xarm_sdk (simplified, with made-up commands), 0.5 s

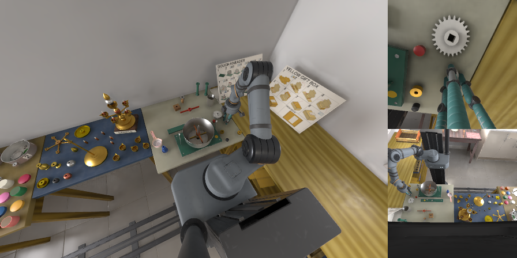R 448 -308 15, 0 0 -100, 87 -49 0, 28. Base. Head -22 58. Camera 4 143 822, 49 -20 -85, -37 -93 0
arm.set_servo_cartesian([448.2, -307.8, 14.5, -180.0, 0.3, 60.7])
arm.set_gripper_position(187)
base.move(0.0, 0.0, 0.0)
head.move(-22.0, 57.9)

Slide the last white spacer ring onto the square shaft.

arm.set_servo_cartesian([447.5, -303.0, 29.9, -180.0, 0.3, 60.7])
arm.set_gripper_position(143)
base.move(0.0, 0.2, 0.0)
head.move(-21.8, 57.8)
